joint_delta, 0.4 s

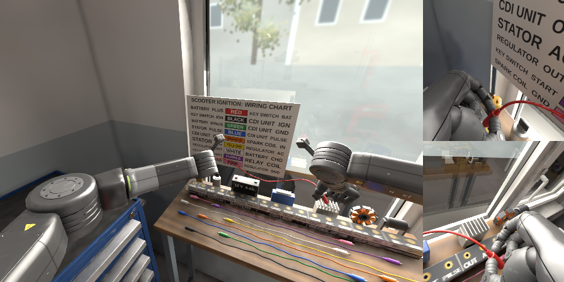R joints 112 58 -107 108 -117 99 -53, 503 -370 155, 20 5 -98, 23 -97 0, 1, tips 18 34 106, 19 56 108, 6 44 65, -10 42 58, -22 41 53. L joints 93 9 -95 69 -140 70 -47, 696 -7 135, 48 -41 -78, -67 -74 -2, 1, tips 18 -34 106, 18 -57 108, 6 -44 64, -10 -42 57, -22 -41 52. Torso joints 274. Base. Camera 115 -5 546, 90 -3 -43, -3 -100 0

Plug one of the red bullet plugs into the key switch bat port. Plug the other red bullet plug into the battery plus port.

R477458490467449470645499t500502499i501495498m500500500r500499500l501500500 L450485452546325532779499t500497499i500503498m500500501r500500500l500500500 B500500500
